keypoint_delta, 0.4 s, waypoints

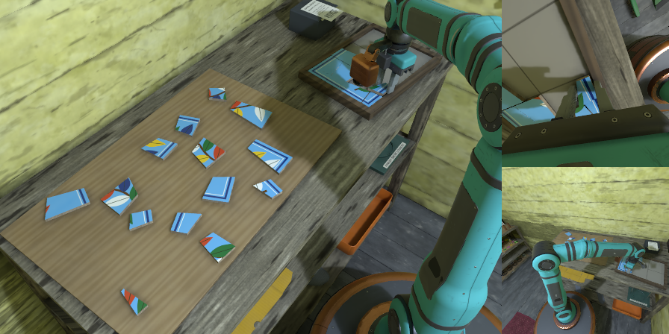R 376 815 1002, 0 100 0, 56 0 -83, 32. Camera 856, 0 76 65, 100 0 0

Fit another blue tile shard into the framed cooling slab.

R500503497503501496498501504
